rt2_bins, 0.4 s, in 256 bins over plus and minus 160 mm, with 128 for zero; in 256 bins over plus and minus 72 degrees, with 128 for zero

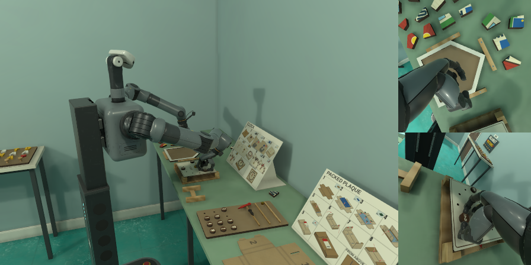R 526 26 39, -2 2 -100, -73 68 3, 10, tips 18 28 107, 26 64 109, 6 45 63, -14 43 56. L 601 355 107, 8 -70 -71, -8 -71 70, 14, tips 17 -25 107, 26 -68 109, 6 -44 74, -13 -40 67. Base. Camera -291 -1381 830, 46 83 -32, 87 -49 -2

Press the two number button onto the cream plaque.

0 128 128 140 128 128 128 217 128 126 129 128 131 129 128 128 128 128 128 128 128 128 128 128 128 128 218 128 128 128 128 128 128 128 128 128 128 128 128 128 128 128
